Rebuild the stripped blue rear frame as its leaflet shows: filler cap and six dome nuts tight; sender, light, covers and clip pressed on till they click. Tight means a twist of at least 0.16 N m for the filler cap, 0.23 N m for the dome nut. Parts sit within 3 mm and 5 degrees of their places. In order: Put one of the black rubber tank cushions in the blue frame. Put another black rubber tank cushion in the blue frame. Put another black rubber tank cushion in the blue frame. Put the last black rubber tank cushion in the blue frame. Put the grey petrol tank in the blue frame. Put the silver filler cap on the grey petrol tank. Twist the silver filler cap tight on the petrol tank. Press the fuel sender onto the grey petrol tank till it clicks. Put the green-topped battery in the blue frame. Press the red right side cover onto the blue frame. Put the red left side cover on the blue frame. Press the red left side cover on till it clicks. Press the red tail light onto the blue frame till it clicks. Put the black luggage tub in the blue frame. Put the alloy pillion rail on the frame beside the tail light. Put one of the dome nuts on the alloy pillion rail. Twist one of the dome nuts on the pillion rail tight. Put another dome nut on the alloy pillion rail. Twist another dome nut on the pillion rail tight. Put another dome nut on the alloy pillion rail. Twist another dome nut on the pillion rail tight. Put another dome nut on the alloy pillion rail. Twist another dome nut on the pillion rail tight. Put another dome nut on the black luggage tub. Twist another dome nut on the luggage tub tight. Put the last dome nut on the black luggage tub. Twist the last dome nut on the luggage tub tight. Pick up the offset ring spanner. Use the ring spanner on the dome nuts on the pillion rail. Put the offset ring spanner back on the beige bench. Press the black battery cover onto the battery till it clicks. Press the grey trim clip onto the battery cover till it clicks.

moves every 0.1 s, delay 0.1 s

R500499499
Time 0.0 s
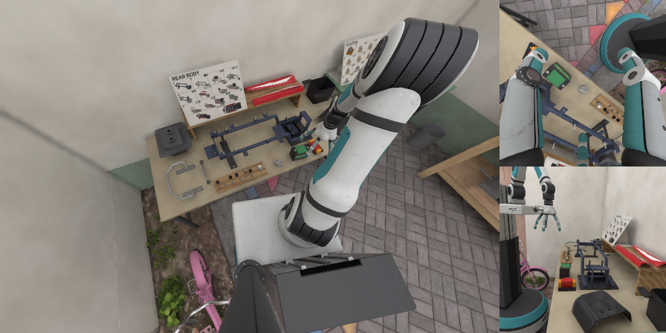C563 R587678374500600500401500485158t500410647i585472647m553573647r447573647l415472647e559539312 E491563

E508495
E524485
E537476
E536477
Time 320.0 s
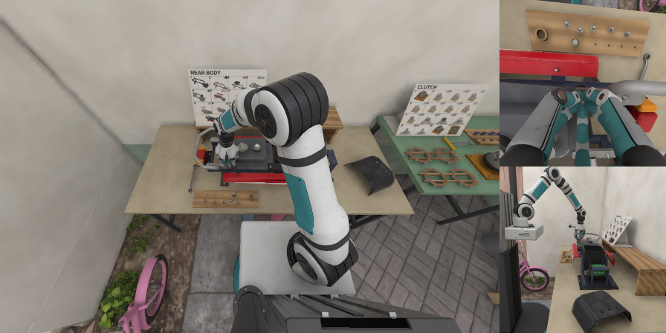C557 R473678372495600497445500583007t500488646i512495648m506510647r493508647l490496646e517547309 E500557

R500499499497552498500
R500499499498552498500
R499499499498552499500
R499499499497552499500i483509489m494485491
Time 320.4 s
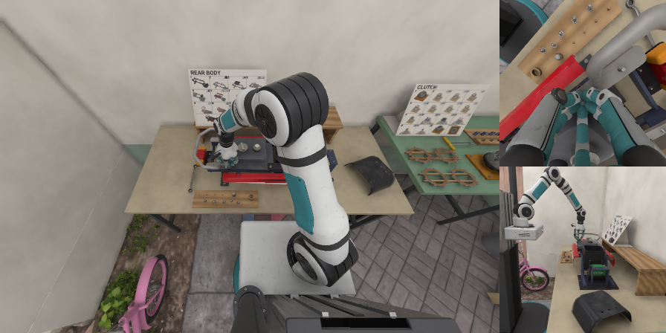C557 R473678372495600497528504596007t500488646i512495648m506510647r493508647l490497646e517547309 E500557

R499499499497553499500
R499499499498553499500
R499499499498552499500
R499499500497552499500
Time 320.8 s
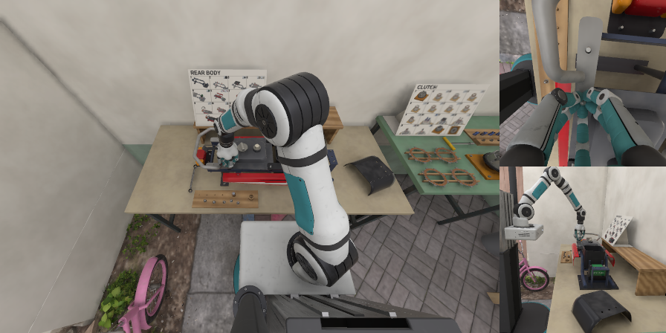C557 R473678371495600497582506557007t500488646i512495648m506510647r494508647l490497646e517547309 E500557

R500499500497552499500
R500499500497552498500r510487490l514502492
R500499500497552498500
R500499500498552499500
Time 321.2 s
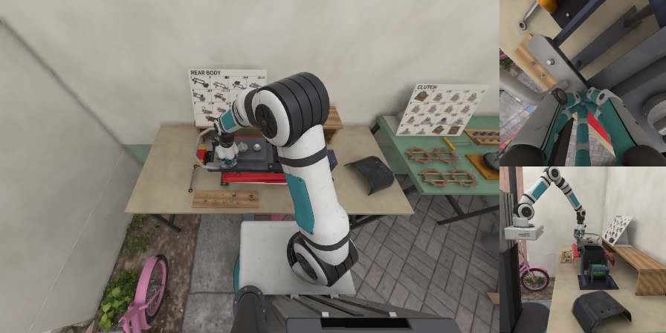C557 R473678372495600496599505484007t500488646i512495648m507510647r494509647l490497646e517547309 E500557

R500499500498549499500
R500499500499531499500
Ri483509489m494484490
hold
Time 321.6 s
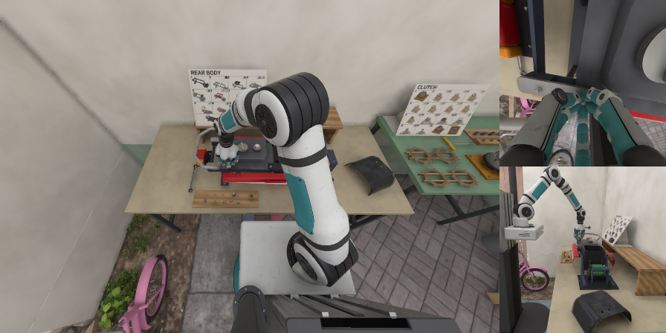C557 R473678371495600497568501427007t500488646i512495648m507510647r494509647l490497646e517547309 E500557

hold
Rt500505497i491505495m497491495r505493495l507501496
Rt500501500i499500500m499500500r500499500l501500500
R501498500t500499500i501500500m500501500r500501500l499500500
R501497500
R501497500500498501500t500499499i501500499m501500499r500500499l499499499
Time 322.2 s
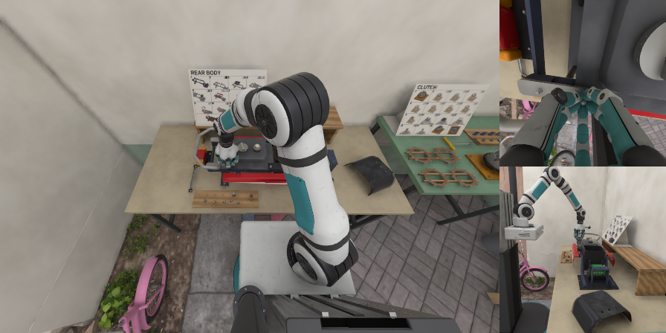C557 R473677372495600497568501427011t500487647i513495648m507512648r492510648l488496647e517547309 E500557

R501497500500495501500m501500499r500500499
R501497499501478501500t500495500i505498500m503503499r497503499l496498500
R500498499502459501500t500496500i504499499m503503499r496505498l495499500
R501499499503450502500r497504499
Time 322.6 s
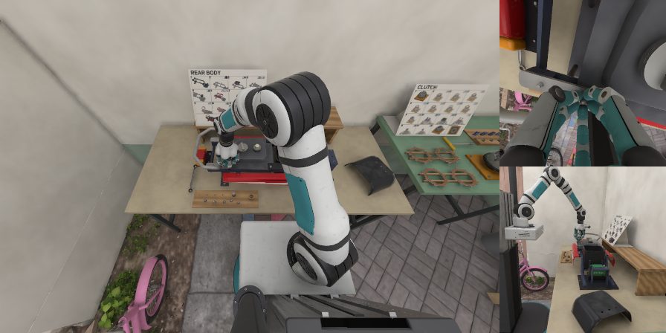C557 R473677372494600497583503444016t500484646i516494647m509513647r491512647l486495646e517547309 E500557

R501500499503448502500m501501500r499502500
R501499499503448502500
R501499499503448502500
R501499499503448502500
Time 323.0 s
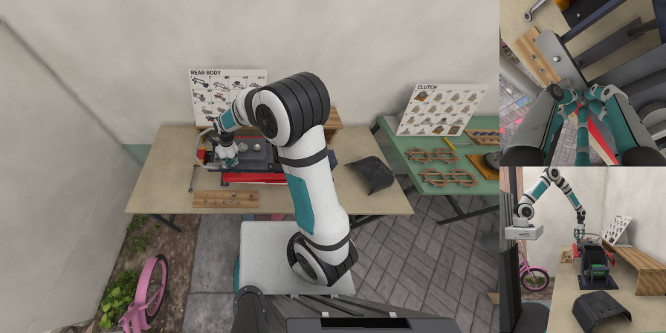C557 R473677372495600497598506517020t500482646i517494646m511515646r489515646l483495646e517547309 E500557

R501499499503448502500i500501500
R501499499503448502500
R501499499503448502500
R501499499503448501500
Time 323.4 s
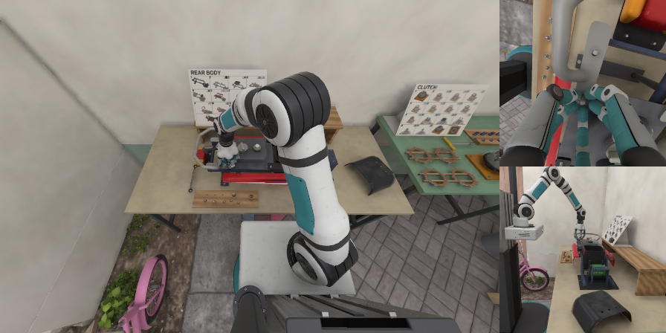C557 R473677372494600497558506581020t500482646i518495646m511515646r489515646l483495646e517547309 E500557

R501499499503448501500
R501499499503448502500
R501499499503448502500
R501498499503448502500
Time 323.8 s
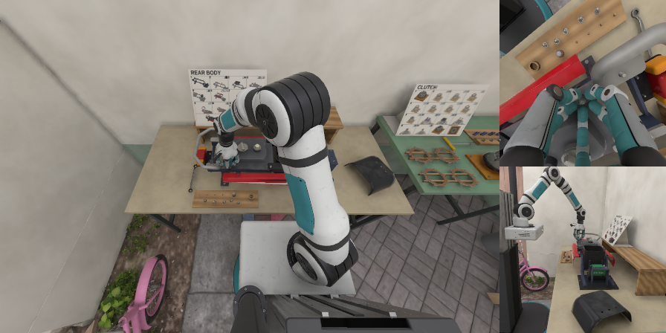C557 R473677372494600497476502597020t500482646i518495646m511515646r489515646l483495646e517547309 E500557

R501498499503448502500
R501499499503448501500
R501499499503448501500
R501499499502448502500
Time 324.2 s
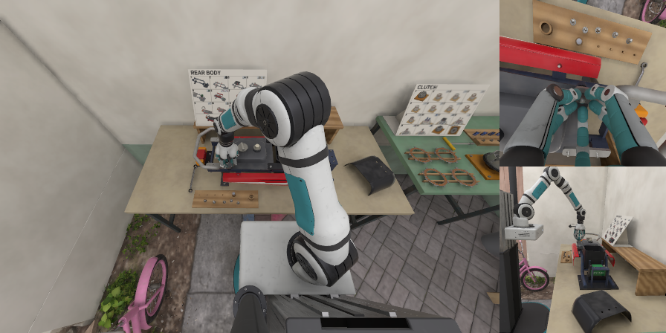C557 R473677372495600497421498561020t500482646i518495646m511515646r489515646l483495646e517546309 E500557

R501499499502448502500
R501499499503448502500
R501499499504448502500
R501499499503448502500
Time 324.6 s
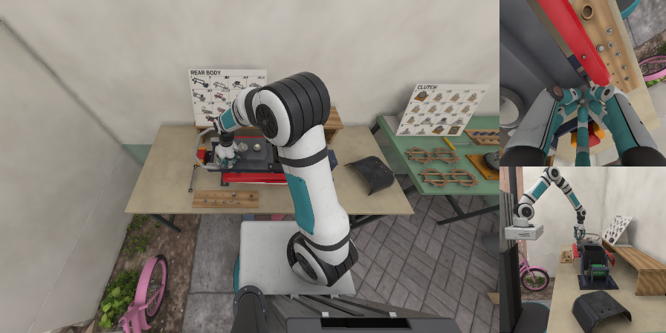C557 R473677372494600497401494489020t500482646i518495646m511515646r489515646l483495646e517547309 E500557

R501499499503448501500
R501499499503448502500
R501499499503448502500
R501499499503448502500
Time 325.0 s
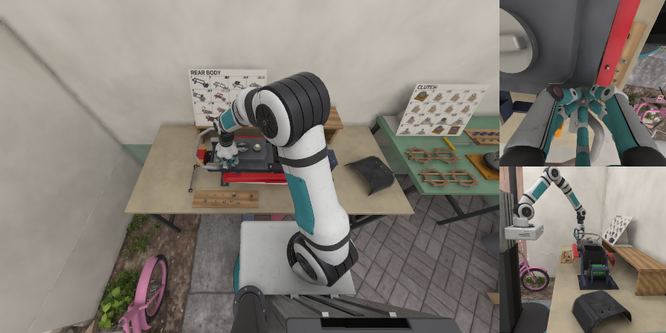C557 R473677372494600497437494423020t500482646i518495646m511515646r489515646l483495646e517547309 E500557

R501500499503448502500
R501501499503448502500
R501502499503454502500
R501501499502473501500
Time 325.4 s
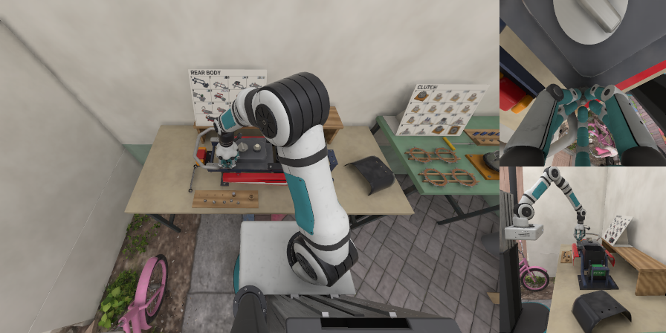C557 R473677372494600497508497400020t500482646i518495646m511515646r489515646l483495646e517547309 E500557

hold
hold
hold
Rt500503500i496501500m498497500r502497500l503501500
Rt500504500m498496500r503496500l504501500
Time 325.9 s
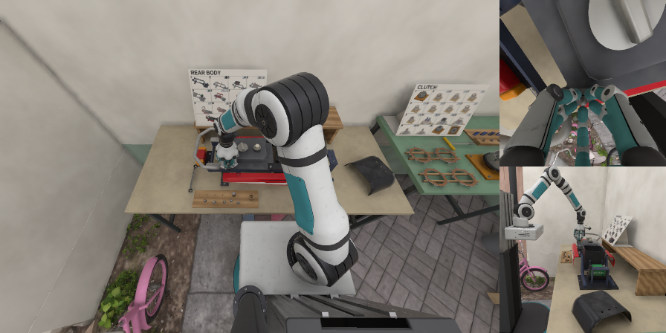C557 R473678372495600497523498403020t500483646i517495646m511515646r489515646l483495646e517547309 E500557

Ri495501500m497496500r503496500
Rt500504500i495501500m497496500r503496500l504501500
Rt500504501i495501500m497496500r503496500l504501501
Rt500502501i499500500m500500499r500499500l504501501
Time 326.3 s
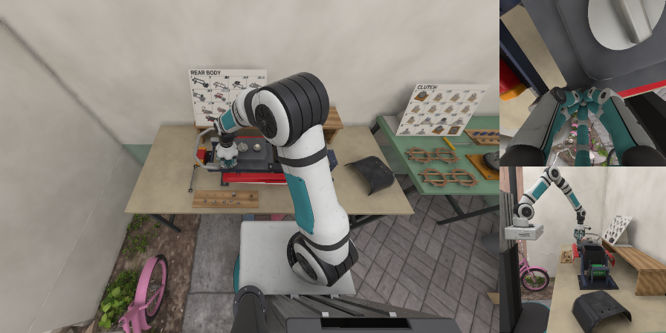C557 R473678372495600497522498403011t500487646i513496647m508511647r492511647l487496647e517547309 E500557

Rt500501499i497501498m498497498r502497498l502500499
Rt500505496i491503495m494492495r506492495l508502495
Rt500508494i487504492m492489493r508489492l511503492
Rt500508496i488504493
R501499499499516500500
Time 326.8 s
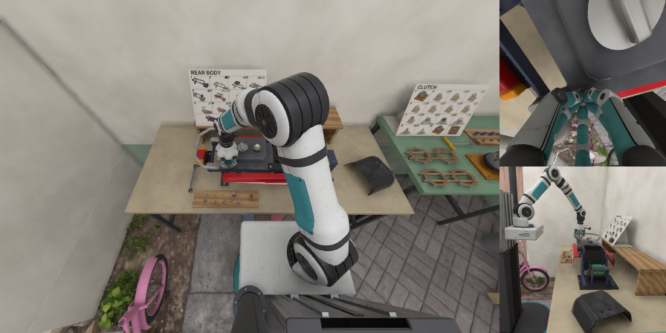C557 R473678372495600497522498403009t500488646i512496647m508510647r493510647l489496647e517547309 E500557

R501499499498538499500m493491494l510504494
R501499499497550498500i488504493m492491493
R501499499497552498500t500508495i487506492m490490492r508488492l512504493
R501499499497552498500t500510494i485507491m489489491r509486491l514505492
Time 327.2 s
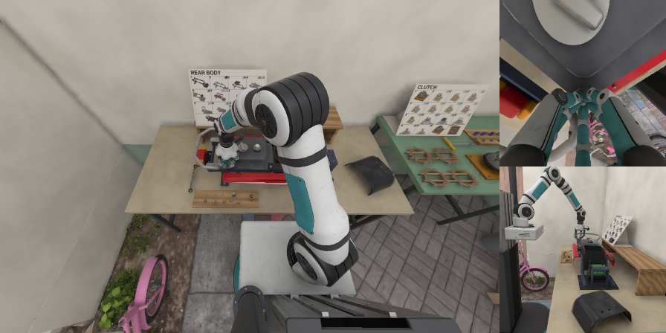C557 R473678372495600497477495403008t500488646i511495647m509509647r493510647l489497646e517547309 E500557

R501499499498552498500r509486490l514505491
R501499499498552498500
R501499499497552499500m488489490r509485490
R500499499497552499500i486508490
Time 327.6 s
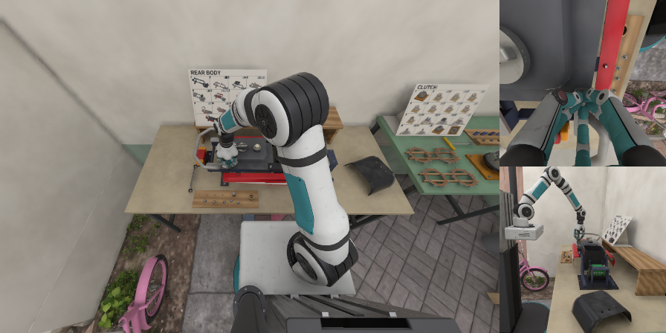C557 R473678372495600497411494454008t500489646i511495647m509509647r493510647l490497646e517547309 E500557

R500499499497552498500
R500499499497552498500
R500498499497552499500
R500498499498553499500
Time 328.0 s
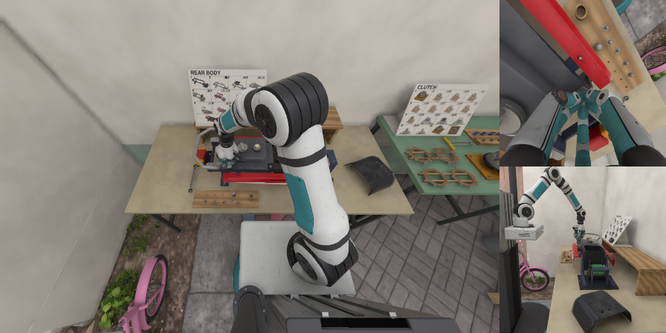C557 R473678372495600497402496519008t500489646i511495647m508509646r493510647l490496646e517547309 E500557

R500499499497553498500m487490491r508486490
R500499499497552498500
R500499500497552499500
R500498500498552499500
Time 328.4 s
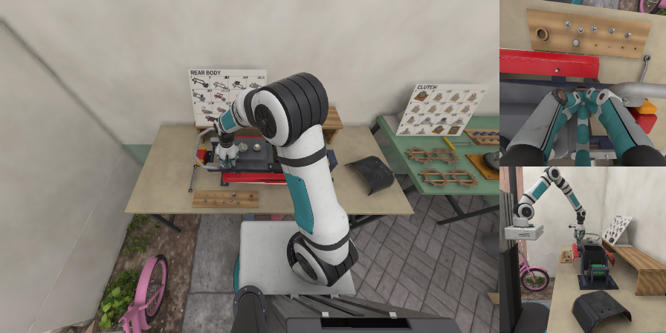C557 R473678372495600497452501588008t500489646i511496646m508509646r493510647l489496646e517547310 E500557

R500498500498552499500
R500499500497552499500
R500499500497552499500
R500498500497552498500
